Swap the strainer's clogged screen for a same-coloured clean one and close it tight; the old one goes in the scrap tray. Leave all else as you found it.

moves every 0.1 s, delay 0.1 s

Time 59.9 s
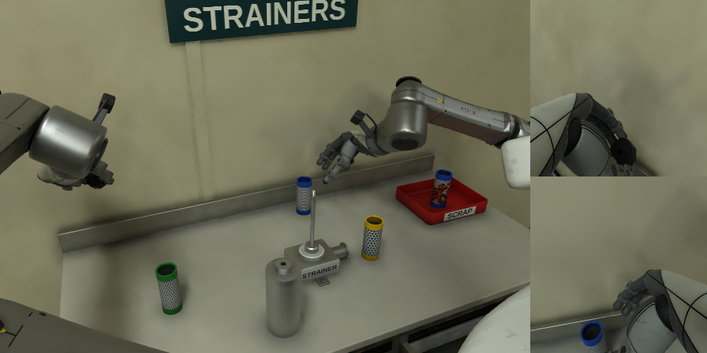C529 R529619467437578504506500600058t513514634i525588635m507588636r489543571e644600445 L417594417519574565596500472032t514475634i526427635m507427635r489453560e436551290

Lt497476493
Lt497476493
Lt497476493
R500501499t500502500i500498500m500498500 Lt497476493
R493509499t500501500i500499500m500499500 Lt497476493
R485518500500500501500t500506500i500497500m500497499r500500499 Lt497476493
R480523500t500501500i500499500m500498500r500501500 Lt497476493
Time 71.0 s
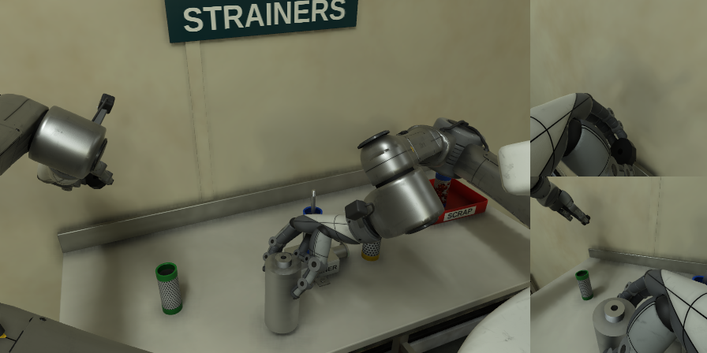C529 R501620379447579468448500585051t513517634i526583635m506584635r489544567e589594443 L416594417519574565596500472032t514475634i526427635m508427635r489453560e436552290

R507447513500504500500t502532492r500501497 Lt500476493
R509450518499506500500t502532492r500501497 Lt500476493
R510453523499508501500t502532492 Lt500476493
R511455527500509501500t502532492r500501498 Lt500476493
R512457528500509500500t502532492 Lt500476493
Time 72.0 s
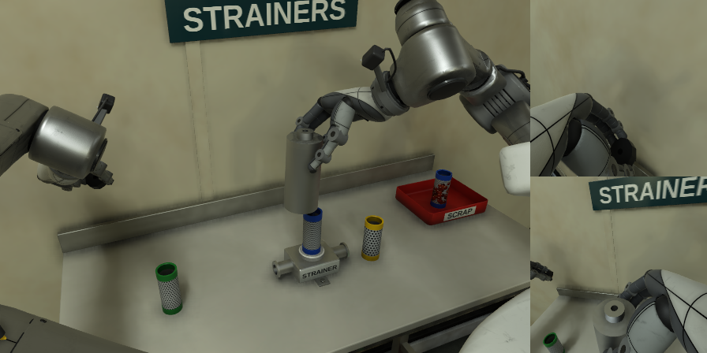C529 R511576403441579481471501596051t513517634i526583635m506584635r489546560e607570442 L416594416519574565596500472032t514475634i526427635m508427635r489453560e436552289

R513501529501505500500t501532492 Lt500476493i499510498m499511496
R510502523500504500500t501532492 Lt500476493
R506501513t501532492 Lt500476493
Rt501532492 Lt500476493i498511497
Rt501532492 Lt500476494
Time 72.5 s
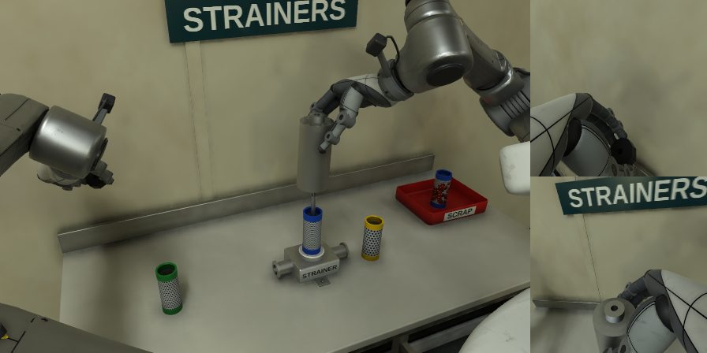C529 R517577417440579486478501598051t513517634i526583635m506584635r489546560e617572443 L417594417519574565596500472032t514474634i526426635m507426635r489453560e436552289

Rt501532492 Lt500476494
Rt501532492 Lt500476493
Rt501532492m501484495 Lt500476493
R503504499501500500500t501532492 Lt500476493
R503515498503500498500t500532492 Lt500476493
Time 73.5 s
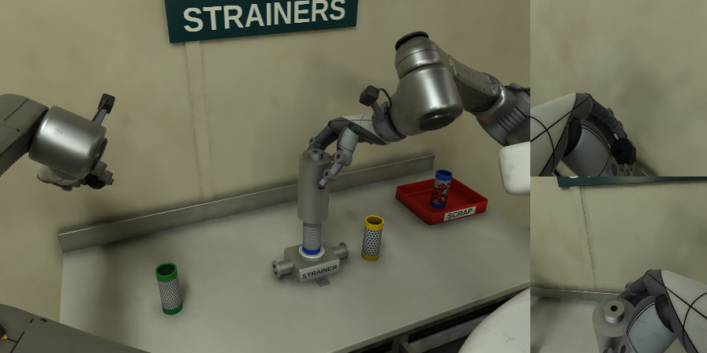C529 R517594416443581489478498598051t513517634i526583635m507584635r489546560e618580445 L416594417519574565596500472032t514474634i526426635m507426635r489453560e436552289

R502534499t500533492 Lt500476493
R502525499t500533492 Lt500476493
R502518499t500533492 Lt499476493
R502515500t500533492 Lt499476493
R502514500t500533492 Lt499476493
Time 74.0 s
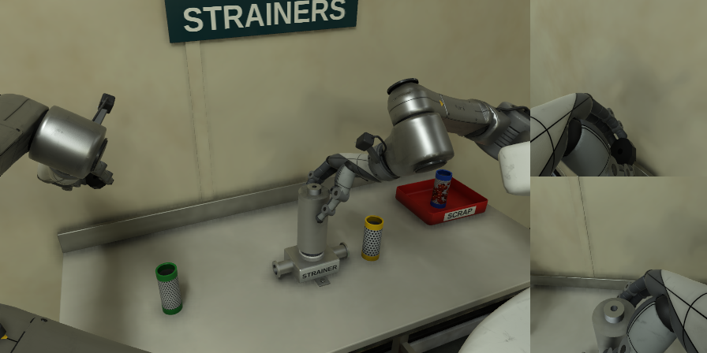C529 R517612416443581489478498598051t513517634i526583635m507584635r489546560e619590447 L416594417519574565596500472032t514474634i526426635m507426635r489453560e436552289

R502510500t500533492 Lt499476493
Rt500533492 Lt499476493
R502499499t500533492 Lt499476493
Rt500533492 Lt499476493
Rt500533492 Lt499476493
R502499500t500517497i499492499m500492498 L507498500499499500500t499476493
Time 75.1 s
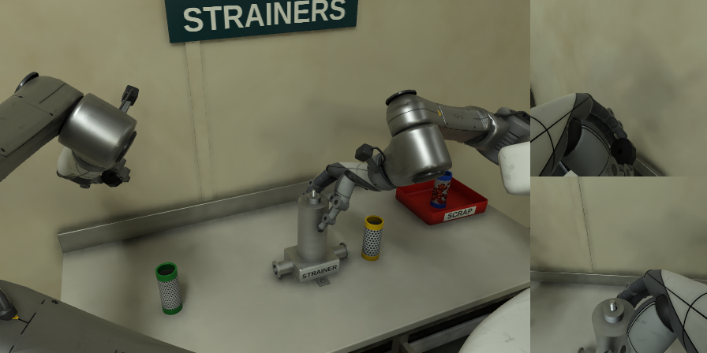C529 R517616416443581488478499598055t513514634i526585636m507586636r489546560e620593448 L426593416515577562598497479032t514474634i526426635m507426635r489453560e439548293

R508491501t499496500i500504500m500505500r500500501 L554492504491490498500t499476493
R513483502t499493500i499508500m500507500r500498505 L554492504491490498500t499476493
R519475504t499492500i499511500m500510500r500499506 L554492504491490498500t499476493
R527469506t499492500i500510500m499510500r500499506e527488498 L554492504491489498500t499476493e530474538
R534469509i500505500m499506500r500499506 L554492504491489497500t499476493e533476539
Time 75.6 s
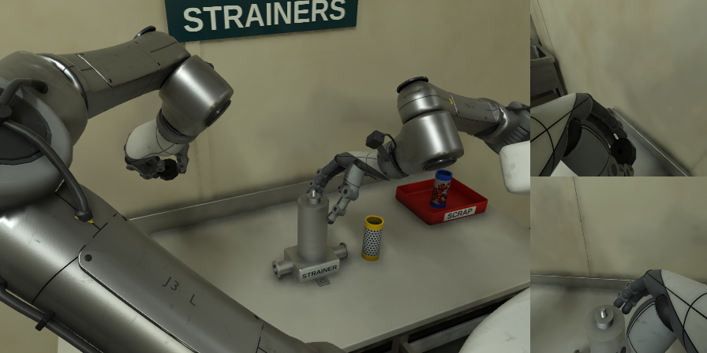C529 R522609417443581489478498598070t512508634i525594636m507594636r489545565e625589447 L453590416507585552600493498032t514474634i526426635m507426635r489453560e450534307

R541475511t500498500m500502500 L554492504491490497500t499476493e534480538
R545482512r500499503 L554493504491490497500t499476493
R547486512499500501500 L554493504490489497500t499476493
R547488513 L553494504489487497500t499476493
R547489513 L553496504487485496500t499476493
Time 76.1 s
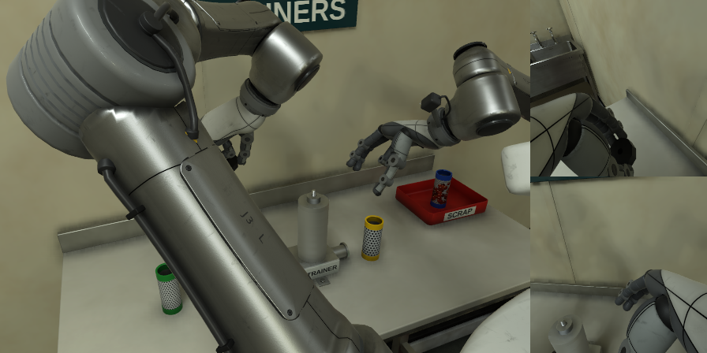C529 R541598422442581489478498598080t511503634i526599636m507599636r489543571e651585441 L477587416501592540598491517032t514474634i526426635m507426635r489453560e469523325

R545489512499499500500 L551498505486484496500t499476493
R544489511 L547500505486483496500t499476493e541504546
R538490510 L542502504486482495500t499476493e538508543
R529492507500500500500 L539503503487483495500t499476493e539510538
R517495504 L532509502488486496500t499476493e535511533
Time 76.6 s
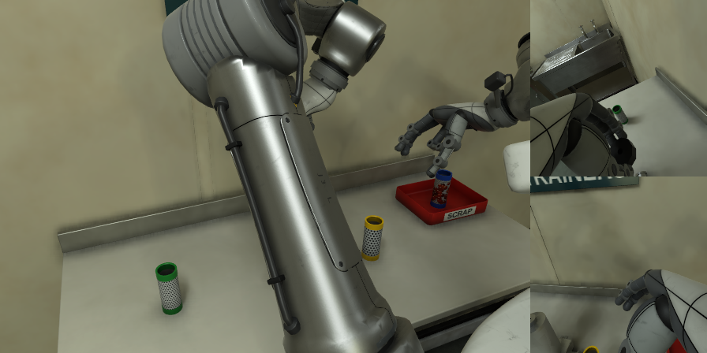C529 R568592428441580487478500598080t511503634i525599636m507599636r489543571e683584422 L505586417497599515587495549032t514474634i526426635m507426635r489453560e492523346

L525517502491489497500t499476493e524514527
R500499499 L515521501495493498500t499476493
L506521500498497499500t499476493
L501514498499499499500t499476493
L500506497t499476493
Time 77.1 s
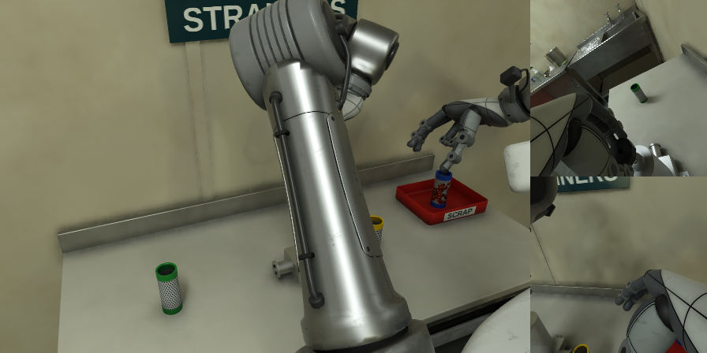C529 R572591429442580487478500598080t511503634i525599636m507599636r489543571e689582416 L517594417499600500577500564032t514474634i526426635m507426635r489453560e502529357

Lt499476493
L500499499t499476493
R500499499 Lt499476493
L499501498t499476493
L499503497t499476493
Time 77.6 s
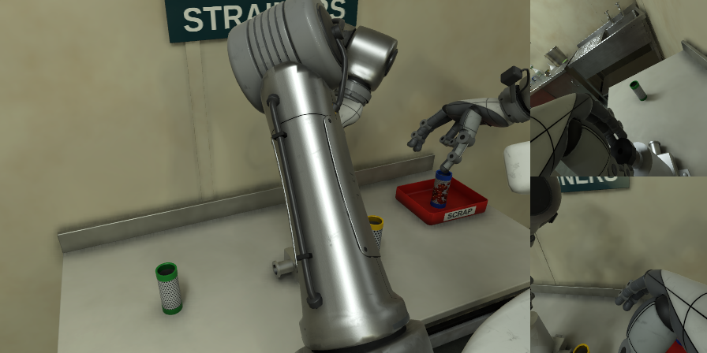C529 R572591429441580487478500598080t511503634i525599636m507599636r489543571e689582415 L517597417500600500577500564032t514474634i526426635m507426635r489453560e502529358

L499504497501500499500t499476493
L499505498t499476493
L499505499t499476493
L500505499t499476493
L500504499500502500500t499476493
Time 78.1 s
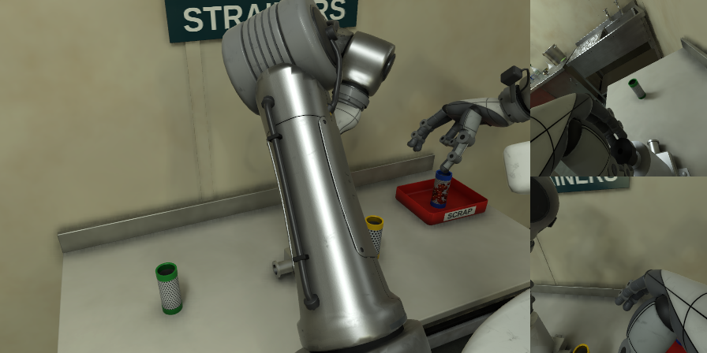C529 R572591429441580487478500598080t511503634i525599636m507599636r489543571e689582415 L517599416501600500577499564032t514474634i526426635m507426635r489453560e501530358

L500503499500505500500t498477493i499512497
L500501499500511500500t498477493
L500500499501518500500t498477494
L500500499501525500500t498477494i498512497e499491490
L500500499500531500500t498477494
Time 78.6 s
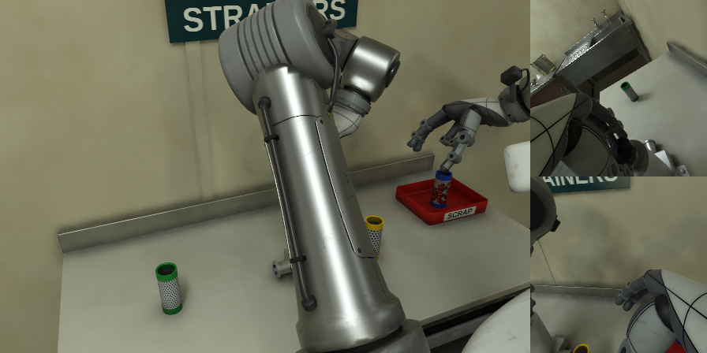C529 R572591429441580487478500598080t511503634i525599636m507599636r489543571e689582415 L517601416500600500585500552032t515474634i526426635m507426635r489453560e500529356

L500499499500526500500t498477493
L500499499500513500500t498477493
Lt498477493
Lt498477493
Lt498477494
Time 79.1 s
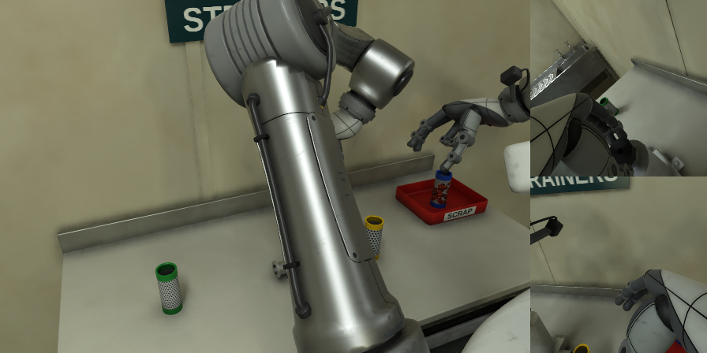C529 R572591429441580487478500598080t511503634i525599636m507599636r489543571e689582415 L517601416500600500598500521032t515474634i526426635m507426635r489453560e498526352

L501499504t499488497i499506498m500506498
L503499513t500499500i500501500m500501500
L506499521t500501500i500499500m500501500
L510500524m500503499
L515500519501501500500t499503500i500498500m500506498
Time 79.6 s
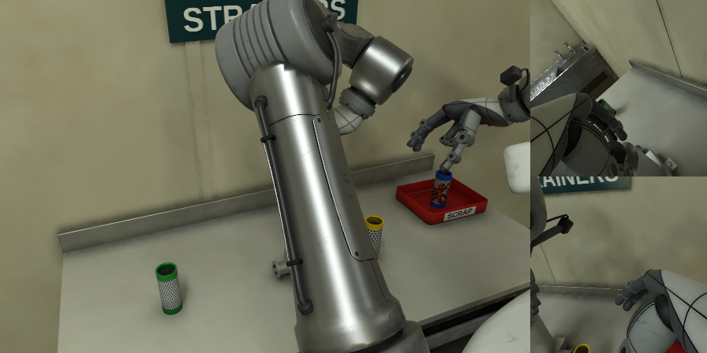C529 R572591429442580487478500598080t511503634i525599636m507599636r489543571e689582415 L518600422500600499598500521036t515473634i526426635m507418637r489453560e500528355

L520499510t500503500i500498500m500506498
L521498500t499505500i500495500m500501498
L519499492t499506500i500493500m499496499r500502505
L515500485i500495500m499495499
L511500479m498495500r500501506e504493493
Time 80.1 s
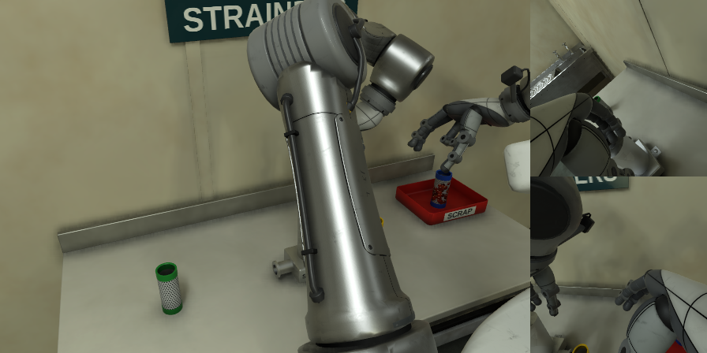C529 R573591429441580487478500598080t511503634i525599636m507599636r489543571e689582415 L528600425500600501598500520044t514480634i526419635m509421634r489454563e507530360

L507500475r500501506
L503501474m498490503
L499502476m498490503r500501503
L494502478i500495501m499494502
L488501481i500492501m500501500r500501501
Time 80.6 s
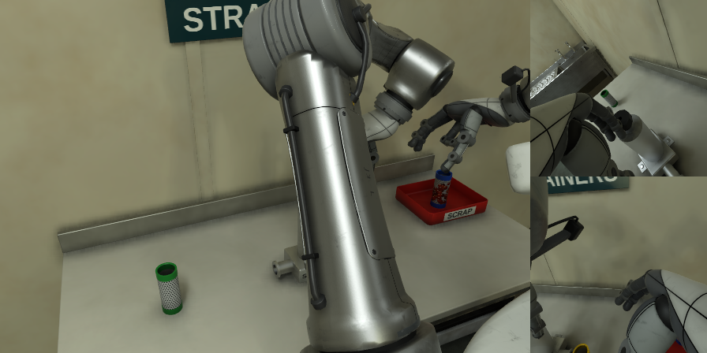C529 R573591429441580487478500598080t511503634i525599636m507599636r489543571e689582416 L530600414500600501598500520046t513481634i525424635m506414636r489456570e506525354

L482501486i500490501m501504500
L478501495i501489501
L478501505i502489501
L482500513e496505506
L488500518
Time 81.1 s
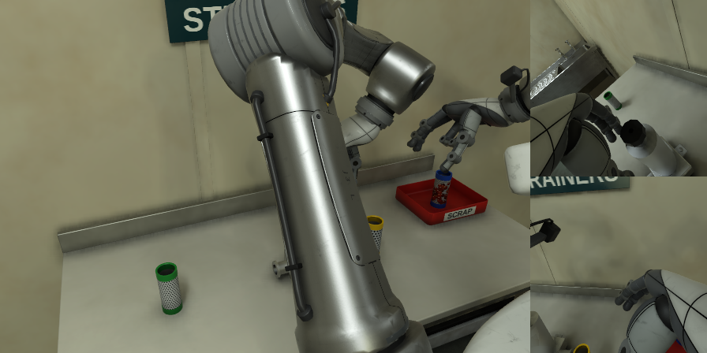C529 R572591429442580487478500598080t511503634i525599636m507599636r489543571e689582416 L521601411500600500598500521051t513481634i525412636m507417636r489457571e499524350

L493499520i501501500
L495499519i500503500
L498499520i499505500
L503500521i499505499m501506498
L510499517i500503500m501507498
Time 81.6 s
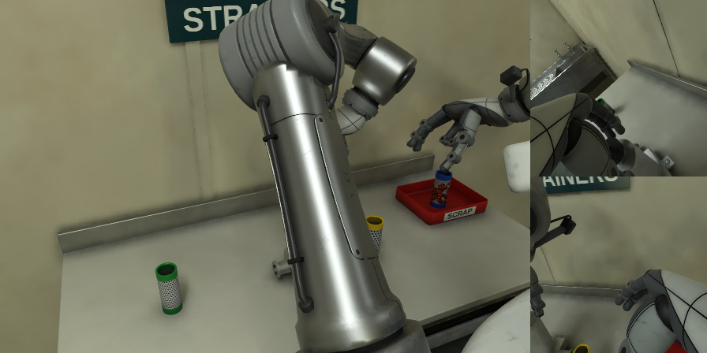C529 R572591429442580487478500598080t511503634i525599636m507599636r489543571e689582415 L519601422500600500598500521052t513482634i526415636m506412636r489457571e500528356

L517499509m501508498
L520499500m500506499
L518499492
L515499485
L512500478e504493493
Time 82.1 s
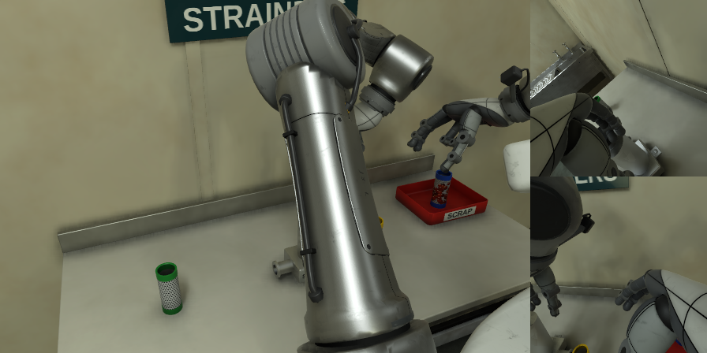C529 R573591429441580487478500598080t511503634i525599636m507599636r489543571e689582415 L528601425500600500598500520046t513482634i526417636m509422634r489457571e507530360

L508501475m497496501e501491490
L504501475m498493502
L499502476m498492503
L494502477i499495500m500496501
L487501481i499493500
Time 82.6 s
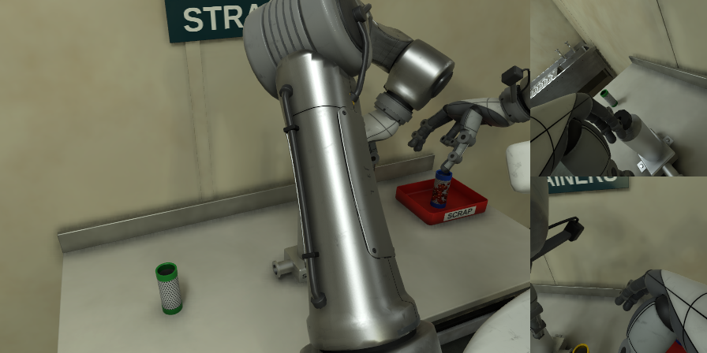C529 R573591429441580487478500598080t511503634i525599636m507599636r489543571e689582416 L531600414500600501598500520045t513481634i526424635m506418635r489457571e506525354

L481501486i500491501m501500500
L478500495i501490501
L479500505i502489501
L483500513
L488500518i502497500
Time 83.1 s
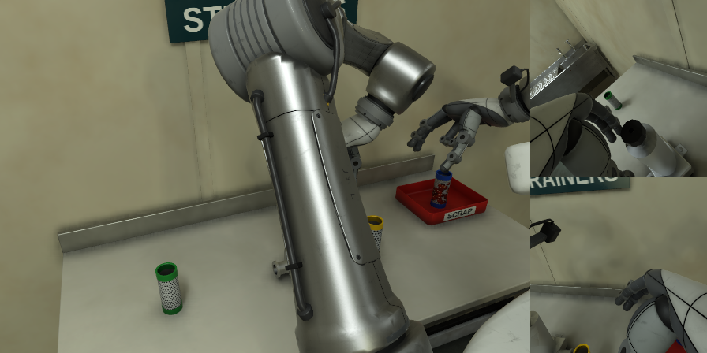C529 R572591429441580487478500598080t511503634i525599636m507599636r489543571e689582416 L522601411500600500598500521050t513481634i525412636m507417635r489457571e499524350

L492500520i502502500
L494499520i501504500
L498499520i500505500e509508513
L504500520i499504500m501506499
L511500516i499503500
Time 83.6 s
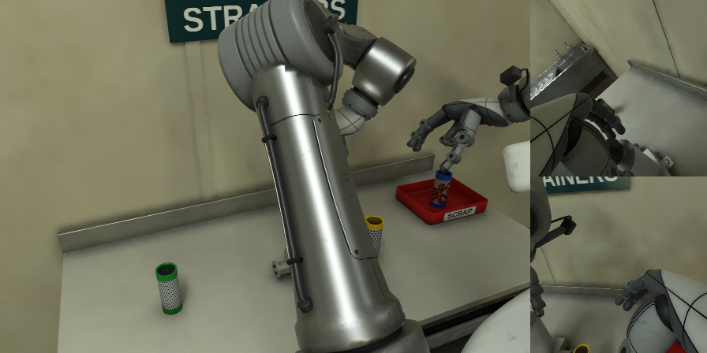C529 R572591429442580487478500598080t511503634i525599636m507599636r489543571e689582415 L519601423500600500598500521052t513482634i526415636m507413636r489457571e500528356

L517499509m500507498
L519499500m500506499
L518499492m499504499
L516500485
L512500478
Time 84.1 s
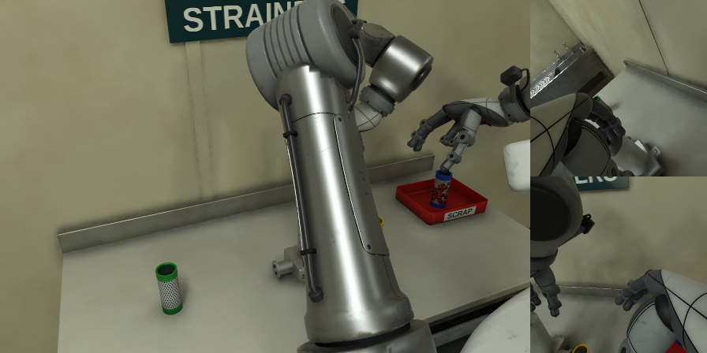C529 R573591429441580487478500598080t511503634i525599636m507599636r489543571e689582415 L528601425500600501598500520046t513482634i526417636m509421634r489457571e507530360

L508500474m498497501
L503501474m498494502
L499502476m499493502e495492489
L494502477i500495500m500495501
L488501481i500492500
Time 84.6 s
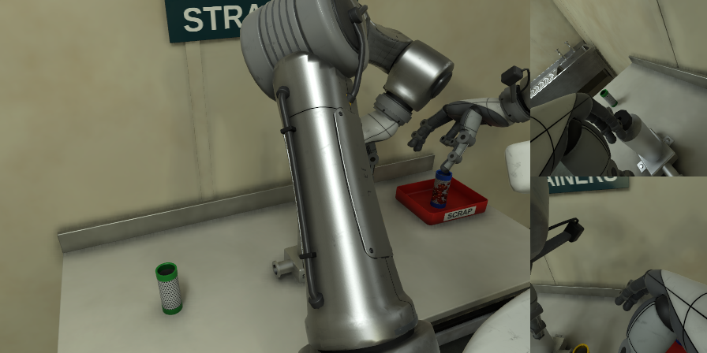C529 R573591429441580487478500598080t511503634i525599636m507599636r489543571e689582416 L531601414500600501598500520044t513481634i525424635m506418635r489457571e506525354

L482500486i500490501m501499500
L478500495i501489501
L478501505i502489501
L482501513i502492500
L488500518i502497500
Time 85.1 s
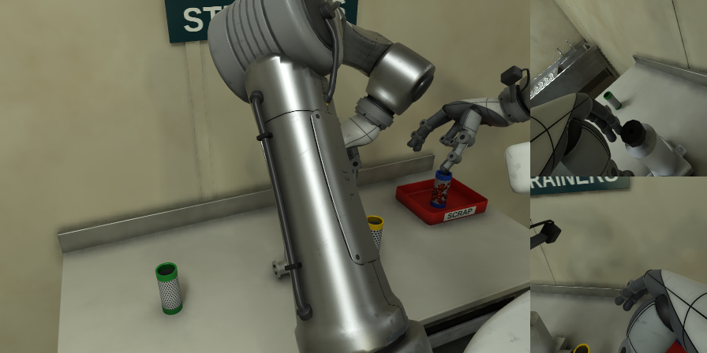C529 R572591428441580487478500598080t511503634i525599636m507599636r489543571e689582416 L522601411500600500598500521050t513481634i524414635m507417635r489457571e499524351

L494499515i501501500
Li501503500
L499499500i500505500m500503500
Li499505500m500504500
Lm500505500
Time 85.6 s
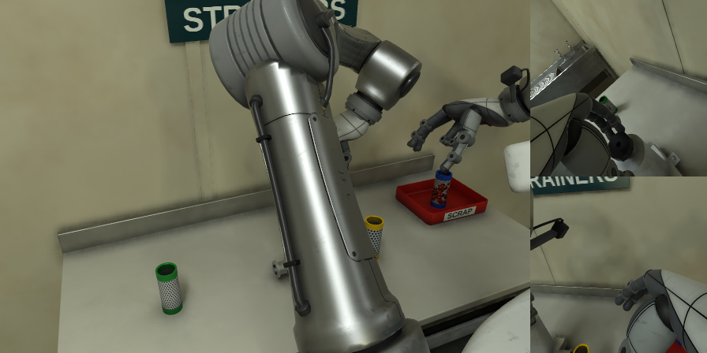C529 R572591429441580487478500598080t511503634i525599636m507599636r489543571e689582415 L519601417500600500598500521051t513482634i527414635m506415636r489457571e498527354

L500499506i499504500
L498499517i499504500m501505499
L491500515i499504500e503507509
L481501501i500501500m501509498e491500497
L481500481i500499500e484493485
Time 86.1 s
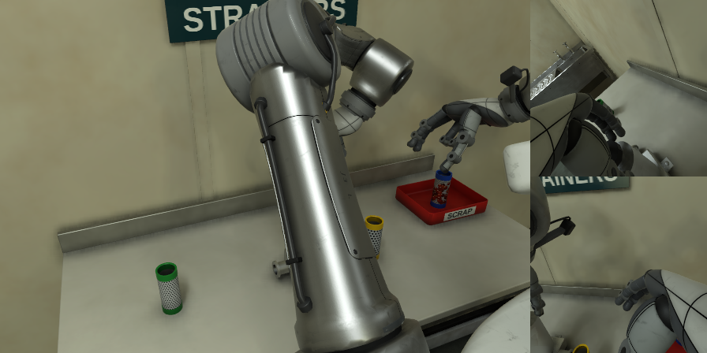C529 R573592429441580487478500598080t511503634i525599636m507599636r489543571e689582415 L517601422500600500598500521047t513482634i525419635m507418635r489457571e500529356

L493499465m500499500
L511498468m500497501
L525498483t501493500m500497501
L522499508
L505500534t500499500
